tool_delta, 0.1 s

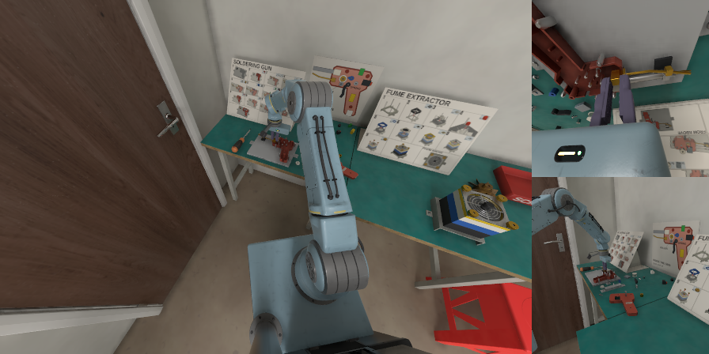R 42 634 694, 0 100 -2, -92 1 39, 11. Head -9 55. Camera 687, 0 82 57, 100 0 0

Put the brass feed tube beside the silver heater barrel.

R500500505500500500489
